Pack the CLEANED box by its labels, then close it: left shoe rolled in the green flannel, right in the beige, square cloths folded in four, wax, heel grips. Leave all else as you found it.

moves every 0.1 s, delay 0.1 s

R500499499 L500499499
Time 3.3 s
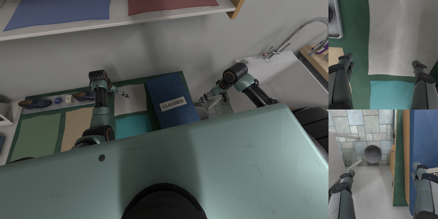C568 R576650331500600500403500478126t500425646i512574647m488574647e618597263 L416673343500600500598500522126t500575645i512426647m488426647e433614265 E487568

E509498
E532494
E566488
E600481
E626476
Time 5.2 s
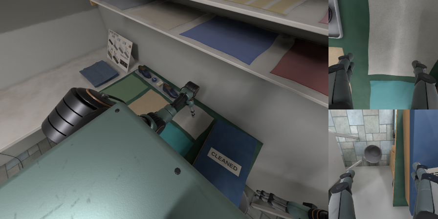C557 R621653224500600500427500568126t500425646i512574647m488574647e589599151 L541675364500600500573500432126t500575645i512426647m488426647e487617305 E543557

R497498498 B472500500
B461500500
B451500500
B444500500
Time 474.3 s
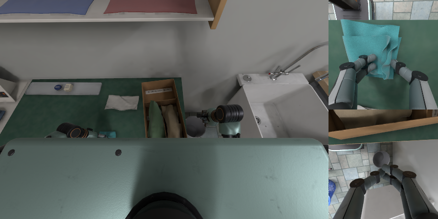C565 R559650305495597525499475597000t500496645i512505646m488504646e566621216 L395683280508600500400508501031t500524646i512477647m488477647e373579218 E500566

L490500500
L489500500499500502500
L489500500499500502500
L489499500499500502500
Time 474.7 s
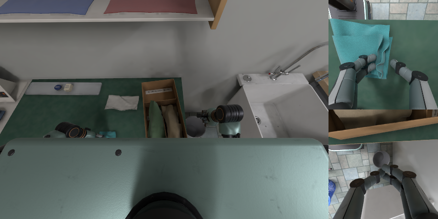C565 R559650305495597525499475597000t500496645i512505646m488504646e567621216 L391683280505600498400505501031t500524646i512477647m488477647e372578218 E500566

L489499500499500502500
L489500500499500502500
L489499500499500502500
L490498500499500503500
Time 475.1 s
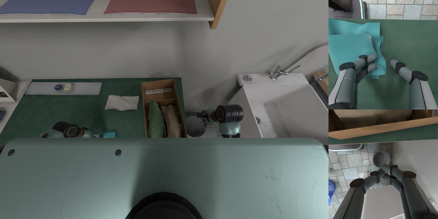C565 R559650305495597525499475597000t500496645i512505646m488504646e567621216 L386684280502600497400502501031t500524646i512477647m488476647e371577220 E500566

L491496500499500503500
L494491500499501505500
L498486499498501506500
L503483499498500507500
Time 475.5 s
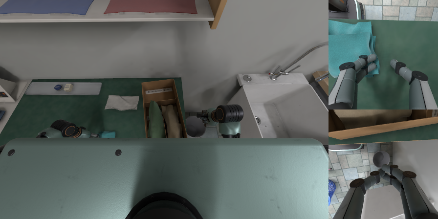C565 R559650305495597525499475597000t500496645i512505646m488504646e567621216 L382681280497600495400497502031t500524646i512477647m488476647e370575222 E500566

L508483499498500506500
L518485499
L526488499500500499500
L532491498502500497500
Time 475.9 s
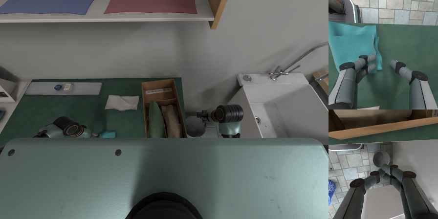C565 R559650304495597525499475597000t500496645i512505646m488504646e567621215 L387675280491599493400491502031t500524646i512477647m488476647e368571224 E500566

L534494497502500496500
L535497497502500496500
L536499498503500496500
L535500497503500497500
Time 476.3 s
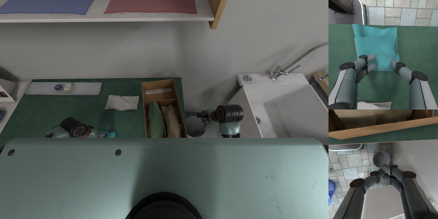C565 R559650305495597525499475597000t500496645i512505646m488504646e567621216 L400673279496600496400496502031t500524646i512477647m488476647e371577219 E500566

L534501498503499497500
L527501498502500498500
L519501499
L510500499501500499500
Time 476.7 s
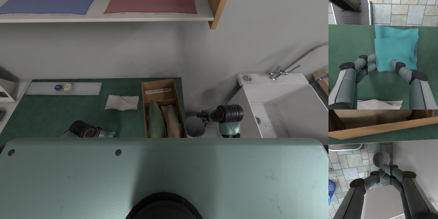C565 R559650305495597525499475597000t500496645i512505646m488504646e566621216 L413674279499600500400499502031t500524646i512477647m488476647e383590210 E500566

L504500500
hold
hold
hold
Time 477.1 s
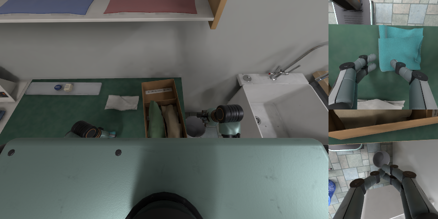C565 R559650305495597525499475597000t500496645i512505646m488504646e567621216 L414674279500600500400500501031t500524646i512477647m488476647e386593208 E500566

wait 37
L501502499500500501500t500498499i500502499m500501499
L502505499500499502500t500493498i500505498m500505499
L503509499500498504500t500497499i500503499m500502500
L504512499500498505500t500493498i500505499m500505499
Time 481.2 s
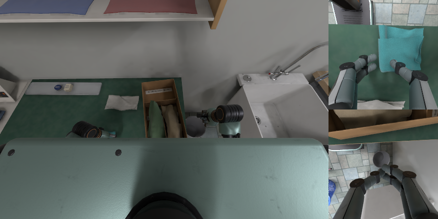C565 R559650305495597525499475597000t500496645i512505646m488504646e567621216 L414675279499600500400499501027t500522645i512478646m488478646e389595207 E500566

L504512499500499504500t500502501i500498501m500499501
L504512499500499503500i500498501m500499501
L501510499i500498501
L500509499
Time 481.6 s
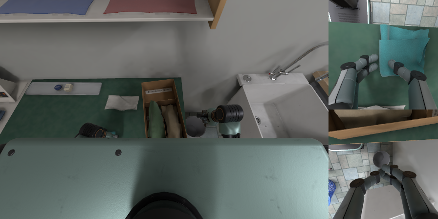C565 R559650305495597525499475597000t500496645i512505646m488504646e566621216 L415680279494600500400494499024t500520645i512480646m488479646e400603204 E500566

L499508499
L500508500
L500506500
L500504500
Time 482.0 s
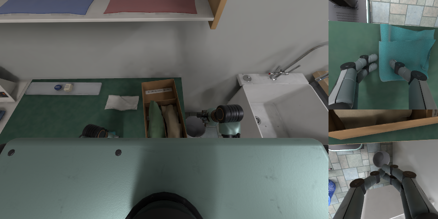C565 R559650305495597525499475597000t500496645i512505646m488504646e567621216 L415684278493600500400493499026t500522645i512479647m488479647e404605204 E500566

hold
hold
hold
hold
hold
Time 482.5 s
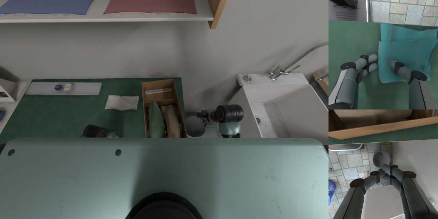C565 R559650305495597525499475597000t500496645i512505646m488504646e566621216 L415685279493600500400493499026t500522646i512479646m488479646e404605204 E500566

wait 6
Li500499500
hold
hold
Lm500499500
Lt500501501
Lt500499500i500501500m500501500
Lt500495500i500505500m500505500
Lt500495500
L499500499t500495500i500505500m500505500
L499500499t500495500i500505500m500505500
L499500499t500494500i500505500m500505500
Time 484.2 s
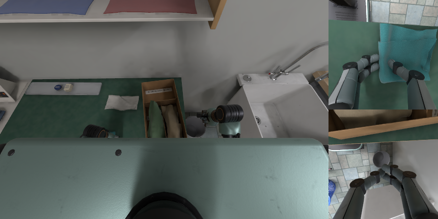C565 R559650305495597525499475597000t500496645i512505646m488504646e566621216 L415685279493600500400493499017t500518646i512484646m488484647e404605204 E500566

L499501500t500494500i500505500m500505500
L499501500t500494500i500505500m500505500
L498501500t500498499i500506500m500506500
Li500506499m500506499
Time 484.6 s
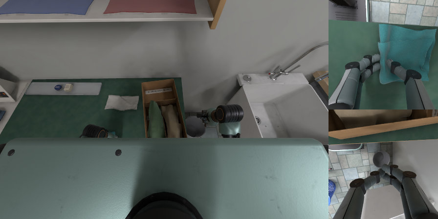C565 R559650305495597525499475597000t500496645i512505646m488504646e566621216 L414685279493600500400493498010t500514647i512486647m488488647e403605204 E500566

L497502499i500502499m500507499
Lm500507499
Lm500507499
Lm500506499
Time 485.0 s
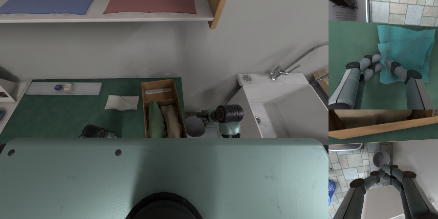C565 R559651305495597525499475597000t500496645i512505646m488504646e566621216 L414685278493600500400493499007t500514645i512486647m488493647e402604204 E500566

hold
Lt500489496i500509497m500509496
Lt500480490i500516493m500516491
Lt500476487i500520491m500520489
hold
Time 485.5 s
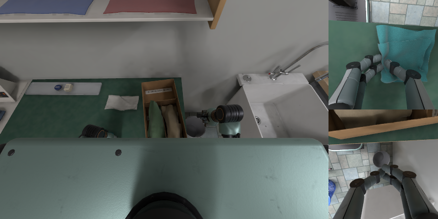C565 R559650305495597525499475597000t500496645i512505646m488504646e566621216 L414685278493600500400493499000t500510644i512490646m488496647e402604204 E500566

hold
hold
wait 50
L499499500
L498497500500500499500
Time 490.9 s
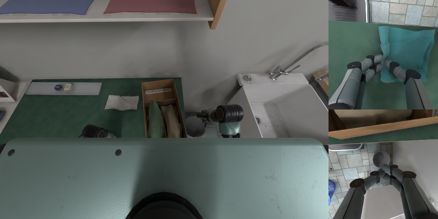C565 R559650305495597525499475597000t500496645i512505646m488504646e566621216 L414685278493600500400493499000t500510644i512492645m488495647e402604204 E500566

L497494501500500498500
L496490501500500498500
L494487500500500498500
L494486500500500497500
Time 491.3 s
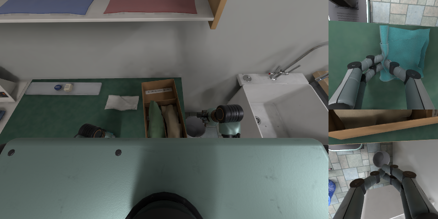C565 R559650305495597525499475597000t500496645i512505646m488504646e567621216 L412682279495600500400495499000t500510644i512492645m488495647e397601205 E500566

L494485500500500497500
L494485502500500497500
L492483503
L492482504500500499500
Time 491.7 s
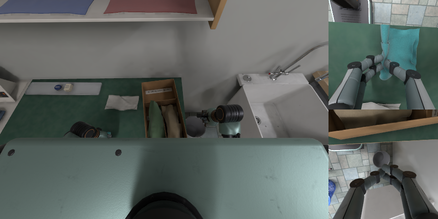C565 R559650305495597525499475597000t500496645i512505646m488504646e567621216 L410676279499600500400499499000t500510644i512492645m488495647e385591209 E500566

L491482505
L492482506
L492482507
L494481509
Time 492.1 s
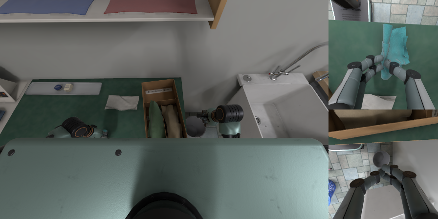C565 R559650305495597525499475597000t500496645i512505646m488504646e567621216 L406669281500600500400500498000t500510644i512492645m488495647e372577219 E500566

L496483511501500499500
L498484513e484446555
L501484515501499500500e493461544
L504483519501499500500e498482521
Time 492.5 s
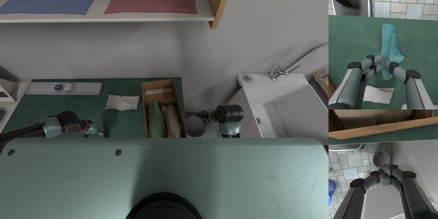C565 R559651305495597525499475597000t500496645i512505646m488504646e567621215 L404663286500600501400500498000t500510644i512492645m488495647e362556238 E500566

L504481520502499500500e500501502
L504481521503499500500e502521483
L505481522503499500500e507543470
L508483523503500499500e512556472
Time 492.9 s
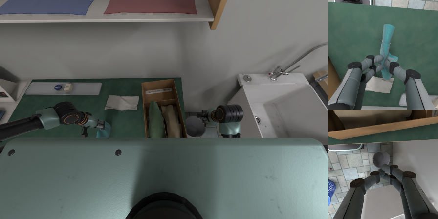C566 R559651304495597525499475597000t500496645i512505646m488504646e566621215 L405655295500600504400500496000t500510644i512492645m488495647e362555241 E500566

L511484525503500499500
L514485526504499499500
L517486526504499499500
L518486526504499498500
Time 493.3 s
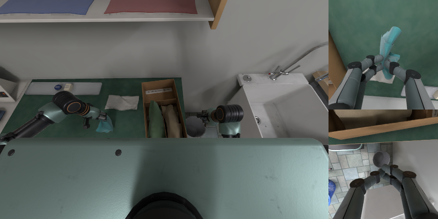C565 R559650305495597525499475597000t500496645i512505646m488504646e567621216 L410649306502600508400503496000t500510644i512492645m488495647e370578232 E500566

L519486527504499498500
L518486527504499498500
L518486527504499498500
L517486526504499498500
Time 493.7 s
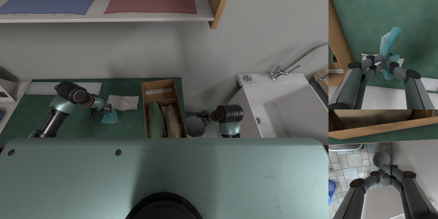C565 R559650305495597525499475597000t500496645i512505646m488504646e567621216 L417644317506599513400506495000t500510644i512492645m488495647e384600236 E500566

L518486526504499498500
L519487527504499498500
L520488526504499497500
L521489526503499497500
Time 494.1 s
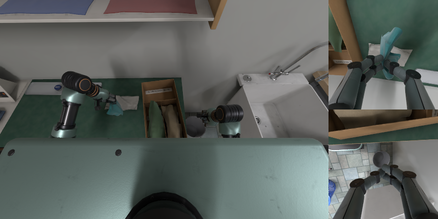C566 R559651304495597525499475597000t500496645i512505646m488504646e566621215 L424639329509598519401510494000t500510644i512492645m488495647e398612246 E500566

L521490526503499496500
L522491526502499496500
L521491525502499495500
L521492524502499495500
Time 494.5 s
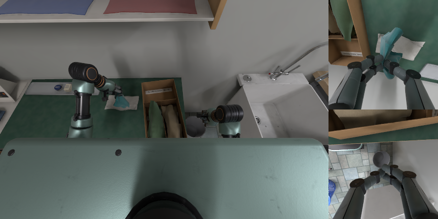C566 R559651304495597525499475597000t500496645i512505646m488504646e566621215 L433635340514597522402516493000t500509644i512492645m488495647e413618258 E500566

L520493522502499496500
L518493520502499496500
L515494517501500497500
L511495512501500498500
